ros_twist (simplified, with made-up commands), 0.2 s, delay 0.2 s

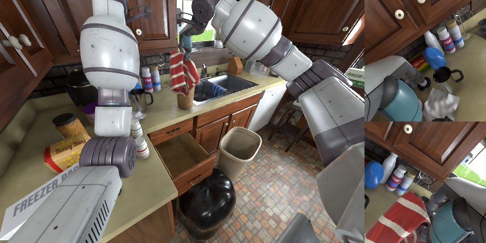R 797 -428 1291, 20 -9 -97, 96 -20 22, 0, tips 26 47 149, 29 77 152, 6 57 152. L 819 -145 1272, 0 0 -100, -100 0 0, 119, tips 21 13 152, 30 -130 154, 6 -130 154. Camera 200 -45 1429, 67 -41 -62, -52 -86 0

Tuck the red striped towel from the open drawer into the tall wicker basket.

right_twist: {linear: {x: 0.164, y: -0.116, z: 0.045}, angular: {x: -0.29, y: 0.01, z: 0.08}}
right_gripper: {position: 0.000}
right_thumb: {thumb_x: 0.000, thumb_y: 0.000, thumb_z: 0.000}
right_index: {index_x: 0.000, index_y: 0.000, index_z: 0.000}
right_middle: {middle_x: 0.000, middle_y: 0.000, middle_z: 0.000}
left_twist: {linear: {x: 0.001, y: 0.002, z: 0.000}, angular: {x: 0.00, y: 0.00, z: 0.00}}
left_gripper: {position: 0.119}
left_thumb: {thumb_x: 0.000, thumb_y: 0.000, thumb_z: 0.000}
left_index: {index_x: 0.000, index_y: 0.000, index_z: 0.000}
left_middle: {middle_x: 0.000, middle_y: 0.000, middle_z: 0.000}
